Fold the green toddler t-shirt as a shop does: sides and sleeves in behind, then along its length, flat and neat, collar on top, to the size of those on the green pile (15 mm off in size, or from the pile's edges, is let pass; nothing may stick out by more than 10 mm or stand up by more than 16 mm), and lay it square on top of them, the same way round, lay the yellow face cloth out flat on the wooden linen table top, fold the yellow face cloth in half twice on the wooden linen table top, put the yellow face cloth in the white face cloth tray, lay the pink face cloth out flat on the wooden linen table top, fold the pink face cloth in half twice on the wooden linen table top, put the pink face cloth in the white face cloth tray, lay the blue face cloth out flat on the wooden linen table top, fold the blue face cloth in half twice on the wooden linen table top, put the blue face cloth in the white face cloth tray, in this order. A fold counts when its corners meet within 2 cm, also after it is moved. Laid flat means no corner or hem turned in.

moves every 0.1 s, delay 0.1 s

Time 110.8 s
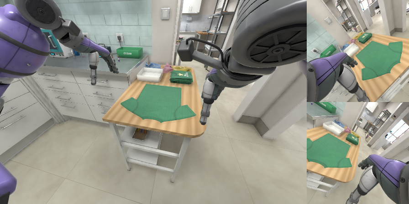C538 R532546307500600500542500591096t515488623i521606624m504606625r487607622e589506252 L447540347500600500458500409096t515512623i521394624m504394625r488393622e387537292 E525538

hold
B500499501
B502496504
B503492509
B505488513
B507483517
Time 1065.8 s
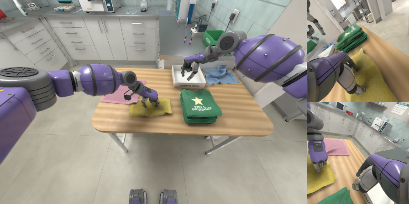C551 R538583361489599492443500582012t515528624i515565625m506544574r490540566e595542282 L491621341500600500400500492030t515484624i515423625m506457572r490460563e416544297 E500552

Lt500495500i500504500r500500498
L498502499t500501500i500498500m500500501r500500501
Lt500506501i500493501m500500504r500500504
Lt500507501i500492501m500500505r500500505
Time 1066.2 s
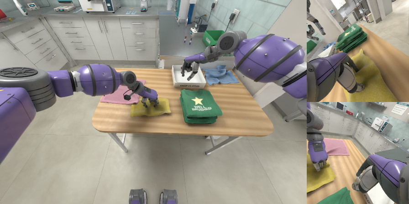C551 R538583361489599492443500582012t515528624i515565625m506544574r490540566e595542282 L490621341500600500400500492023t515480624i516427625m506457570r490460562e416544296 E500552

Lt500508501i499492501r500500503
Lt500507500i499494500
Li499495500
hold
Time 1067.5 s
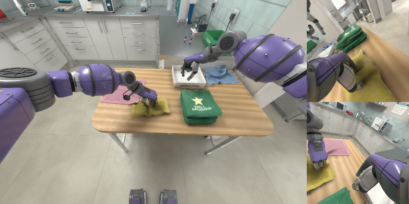C551 R538583361489599492443500582012t515528624i515565625m506544574r490540566e595542282 L490621340500600500400500492015t515473623i516431624m506457569r490460561e415544296 E500552

L498503500t500506501i499495501m500500505r500500505
Lt500505501i500497501m500500502
L498503499m500500502
L498503499t500501501m500500501
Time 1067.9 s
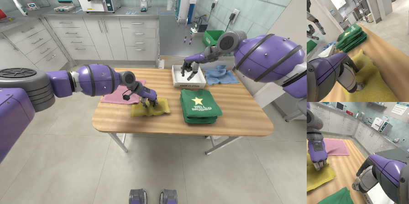C551 R538583361489599492443500582012t515528624i515565625m506544574r490540566e595542282 L489621341500600500400500492019t515477624i515429625m506457573r490460566e415544296 E500552

Lt500495500i500503500r500500499
Lt501491499i501508499m500500497r500500497
L499503500t501489498i501511498
Lt501490498i501510498m500500497r500500497
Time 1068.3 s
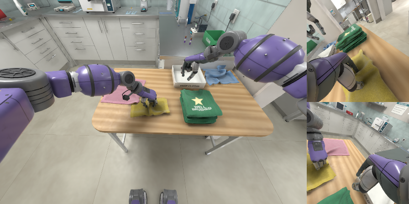C551 R538583361489599492443500582012t515528624i515565625m506544574r490540566e595542282 L489621340500600500400500492013t515472624i516432625m506457572r490460564e414544296 E500552

L499502499t501492498i501508498m500500497r500500497
L499502499m500500497
L498502499t500494499i500506499m500500497r500500497
Lm500500497
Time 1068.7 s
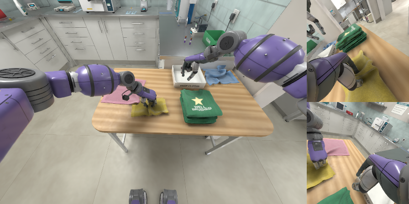C551 R538583361489599492443500582012t515528624i515565625m506544574r490540566e595542282 L488621340500600500400500491005t516467623i516438624m506457568r490460560e414544296 E500552

L498503500t500494499i500506499m500500497r500499497
Lt500494499i501507499m500500497r500499497
L498503500t500493498m500499498
Li501507498r500499498
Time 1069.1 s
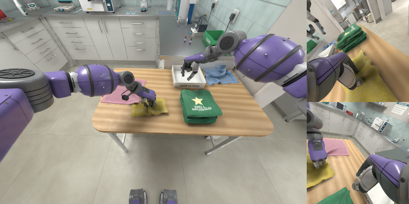C551 R538583361489599492443500582012t515528624i515565625m506544574r490540566e595542282 L488621340500600500400500492003t516465623i516439624m507457564r490459557e414544296 E500552

L498503499t500493498i501508498m500499499
L498503499m500499499r500498499
hold
L498503499i501508498
hold
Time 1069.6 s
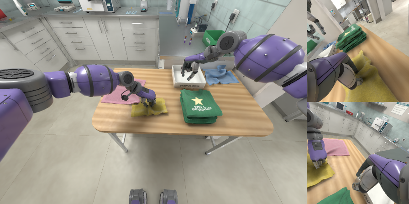C551 R538583361489599492443500582012t515528624i515565625m506544574r490540566e595542282 L488621340500600500400500491002t516464623i516440624m507455563r490456555e414544296 E500552

L497503499t499493499
hold
Lt500493498
L497503500t500493498i502510497
hold
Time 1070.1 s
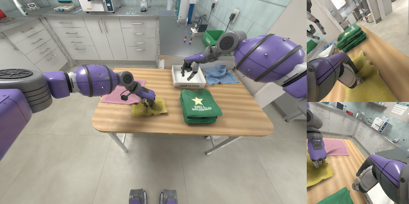C551 R538583361489599492443500582012t515528624i515565625m506544574r490540566e595542282 L487621340500600500400500492000t516463623i516439625m507455563r490456555e413544295 E500552

hold
hold
Li501510497
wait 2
L499498500
L497496499
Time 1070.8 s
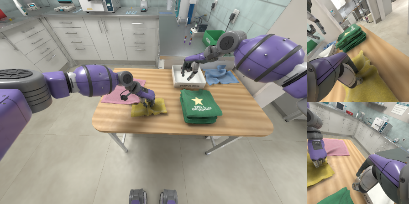C551 R538583361489599492443500582012t515528624i515565625m506544574r490540566e595542282 L487620340500600500400500492000t517463623i516439625m507455563r490456555e413544295 E500552

L496492499
L496489499t500492497
L496486500
L495486500
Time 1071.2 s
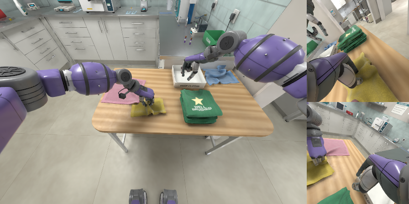C551 R538583361489599492443500582012t515528624i515565625m506544574r490540566e595542282 L485616340500600500400500492000t517463623i516440625m507455562r490456555e411541295 E500552

L494485500
L493485500
L491484499
L490484499499500500500
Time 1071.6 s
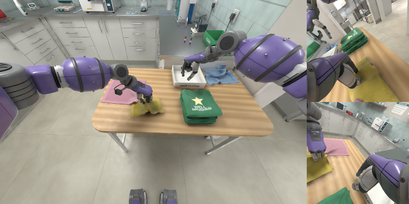C551 R538583361489599492443500582012t515528624i515565625m506544574r490540566e595542282 L483611340500600500400500492000t517463623i516440625m507455562r490456555e408539294 E500552

L489484499e491489496
L486484499
L485485499
L484486499
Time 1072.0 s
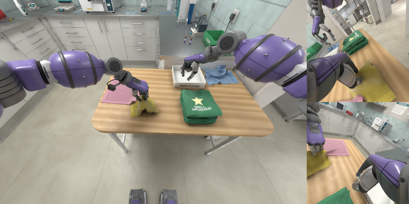C551 R538583361489599492443500582012t515528624i515565625m506544574r490540566e595542282 L478605339500600500400500491000t517463623i516440625m507455562r490456555e404535292 E500552

L484487499
L484488499500500501500
L485489499500500502500
L486490499499500503500
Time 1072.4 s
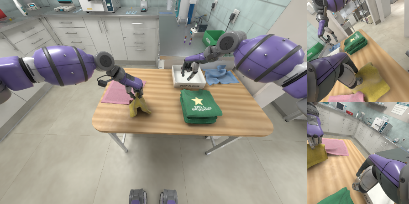C551 R538583361489599492443500582012t515528624i515565625m506544574r490540566e595542282 L471599339499600500400499492000t517463623i516440625m507455562r490456555e399533289 E500552

L486492499499500504500
L487493499
L488493499500500503500e495491497
L490495499
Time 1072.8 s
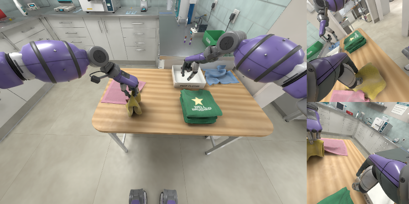C551 R538583361489599492443500582012t515528624i515565625m506544574r490540566e595542282 L465595339494600499401494491000t516463623i516440625m507455562r490456555e396529286 E500552

L495497499500500502500
hold
hold
L500500500
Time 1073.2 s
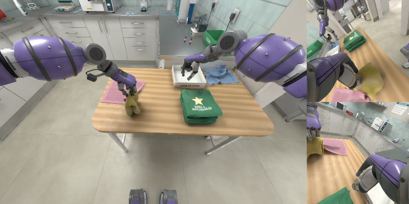C551 R538583361489599492443500582012t515528624i515565625m506544574r490540566e595542282 L464594338493600499401493491000t516463623i516440625m507455562r490456555e395528286 E500552

hold
hold
hold
hold
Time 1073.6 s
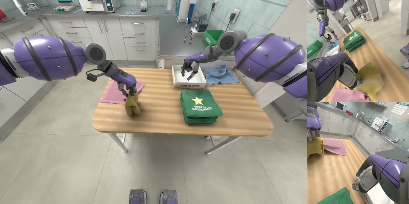C551 R538583361489599492443500582012t515528624i515565625m506544574r490540566e595542282 L464594338493600499401493491000t516463623i516440625m507455562r490456555e395528286 E500552

hold
hold
hold
hold
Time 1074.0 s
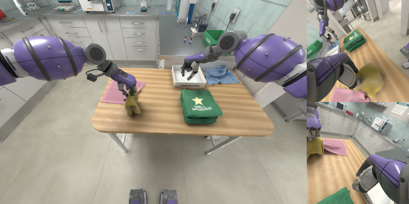C551 R538583361489599492443500582012t515528624i515565625m506544574r490540566e595542282 L464594338493600499401493491000t516463623i516440625m507455562r490456555e395528286 E500552

hold
hold
hold
hold
hold
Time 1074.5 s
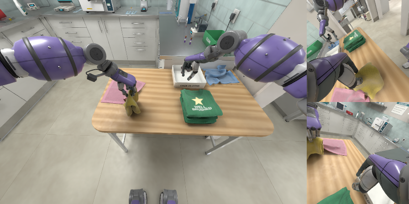C551 R538583361489599492443500582012t515528624i515565625m506544574r490540566e595542282 L464594338493600499401493491000t517463623i516440625m507455562r490456555e395528286 E500552

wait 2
L503500500500500502500
L506501501499500504500
L509502501499500506500
L509502501499500508500
L511503501499500509500
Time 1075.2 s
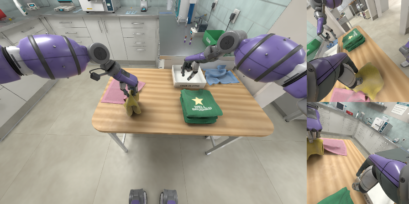C551 R538583361489599492443500582012t515528624i515565625m506544574r490540566e595542282 L465595338488599499401488492000t516463623i516440625m507455562r490456555e398527288 E500552

L512503501500500509500
L513504501500500510500
L513504501499500510500
L515505502499500510500
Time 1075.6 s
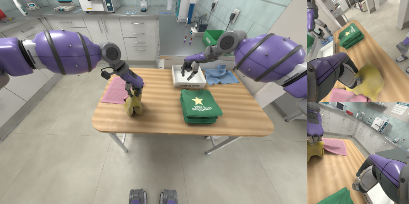C551 R538583361489599492443500582012t515528624i515565625m506544574r490540566e595542282 L469596339475597498404475492000t516463623i516441625m507455562r490456555e405524293 E500552

L515506502499500509500e527493513
L516508501500500509500
L515509501500500509500
L516510501499500510500
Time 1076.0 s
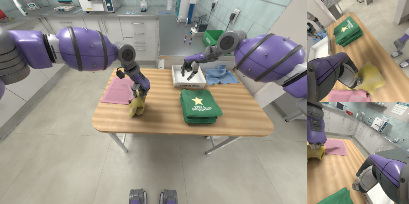C551 R538583361489599492443500582012t515528624i515565625m506544574r490540566e595542282 L476599339461592497408461492000t516463623i516441624m507455562r490456555e419522300 E500552

L517510502499500510500
L517512502499501510500
L516512501500500510500t500492498
L517512501500500509500
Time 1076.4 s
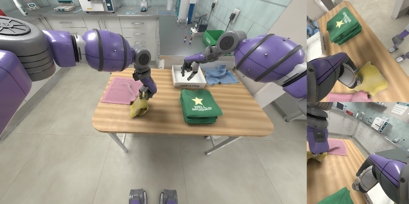C551 R538583361489599492443500582012t515528624i515565625m506544574r490540566e595542282 L481603340450586495414450493000t516463623i516441624m507455562r490456555e429523303 E500552

L517511501500500509500
L517512501499500508500i501509497
L516512501499500507500
L516512501500500506500
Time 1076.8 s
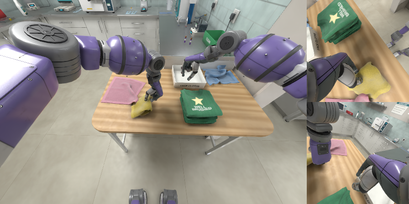C551 R538583361489599492443500582012t515528624i515565625m506544574r490540566e595542282 L488607340439579494421439493000t516463624i516441624m507455562r490456555e442526304 E500552

L516511501500501506500t500491497
L516510501500501506500
L515510501500500505500
L514509501500500505500e525517494
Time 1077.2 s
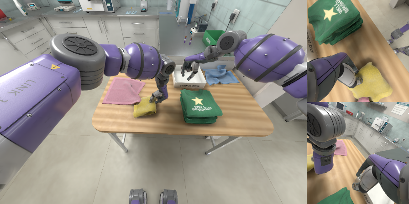C551 R538583361489599492443500582012t515528624i515565625m506544574r490540566e595542282 L494612341433574494427432494000t516463624i516442624m507455562r490456555e455532304 E500552

L513508501500500504500e523518494
L512507501500500503500e522516494
L511507501500500503500e522513493
L510505501500500503500e522512492
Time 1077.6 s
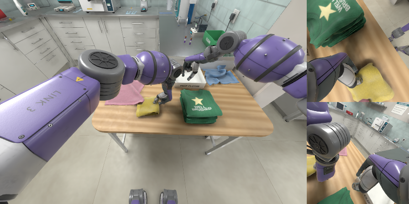C551 R538583361489599492443500582012t515528624i515565625m506544574r490540566e595542282 L500616341428569493431428494000t516463624i516442624m507455562r490456555e467540301 E500552

L509504501500500502500e518510492
hold
L502501500
hold
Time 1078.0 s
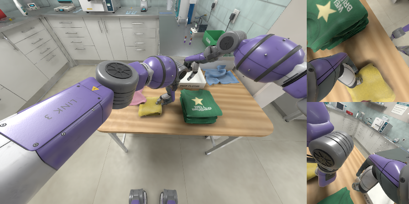C551 R538583361489599492443500582012t515528624i515565625m506544574r490540566e595542282 L502617342426567493433426494000t516463624i516442624m507455562r490456555e471542299 E500552

hold
L499499500
L498498500i501508498
L497497500t500494498i501506499m500500502r500501503
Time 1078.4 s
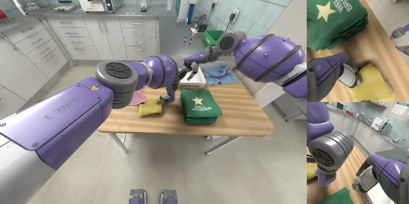C551 R538583361489599492443500582012t515528624i515565625m506544574r490540566e595542282 L502617342426567493433426494000t516463624i516442624m507455562r490456555e471542299 E500552

L497497500t499502500i500499500m500501507r500501505e494503502
L497497500t499506501i499495501m500500507r500503508e494504502
L498498499m499501509r500501506e495503501
L498498499t499509500i499493500r500501505e496501502
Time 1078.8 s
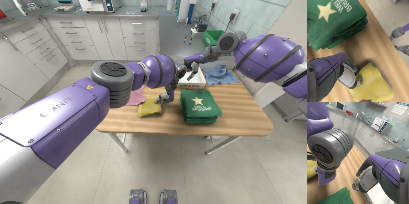C551 R538583361489599492443500582012t515528624i515565625m506544574r490540566e595542282 L501615342426567493433426494005t515467624i515439625m507456569r490459562e469543299 E500552

L498498499t500503500i500498500r500501503e496502501
L502498500500501499500t500504500i500497500e498503500
L506498501500501498500i500498500e502503499
L509498501500500498500t500502500e505503498
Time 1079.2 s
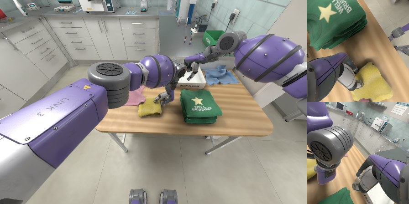C551 R538583361489599492443500582012t515528624i515565625m506544574r490540566e595542282 L501615341427568494432427495012t515472624i515435626m506457574r490460566e467543300 E500552

L509497501500500497500i499498500e503502499
L509498500500500497500t500502500e503502498
L507497500501500497500i500498500e499501500
L504493499501499494500
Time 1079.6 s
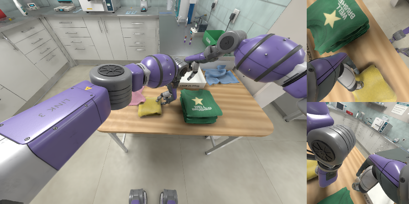C551 R538583361489599492443500582012t515528624i515565625m506544574r490540566e595542282 L505614342430571494429429494015t515474624i515433625m506457574r490460566e469544299 E500552

L499487499501499490500
L496483499501498488500
L496483498501498488500
L497483497501498489500
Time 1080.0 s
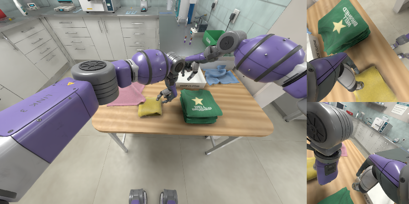C551 R538583361489599492443500582012t515528624i515565625m506544574r490540566e595542282 L505609341440580494421440492016t515475624i515432625m506457574r490460566e459543302 E500552

L497483497501498488500
L496483497501498488500
L495484497501498488500
L489488493501496488500
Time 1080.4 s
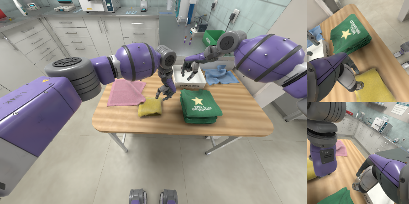C551 R538583361488599492443500582012t515528624i515565625m506544574r490540566e595542282 L504602340454589495412454489016t515475624i515431625m506457574r490460566e445541303 E500552

L483492489500493488500
L478494487500492488500
L477494487500492488500
L477495486500492487500e454505484
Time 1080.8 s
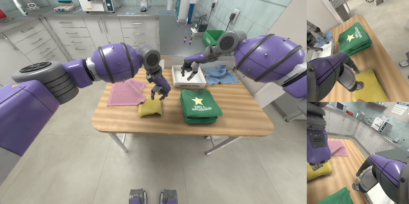C551 R538583361488599492443500582012t515528624i515565625m506544574r490540566e595542282 L497598335473596492407472479016t515475624i515431625m506457574r490460566e423544299 E500552

L478494486500492487500
L478495486500492488500
L477495486500492488500
L476498487501492487500
